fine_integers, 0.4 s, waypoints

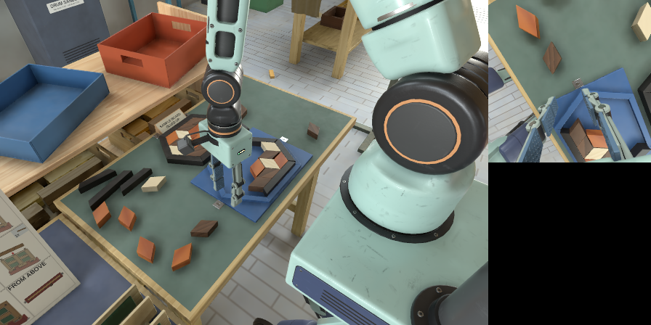R 343 -1 780, 0 1 -100, 98 -19 0, 50. Base. Camera 28 350 1343, 43 -56 -71, -79 -61 0
34313,-50,77955,-24174,-19929,-153,5011,0,0,0

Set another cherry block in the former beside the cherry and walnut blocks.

33411,16231,77877,-26238,-17056,-36,5011,-2,-1,0
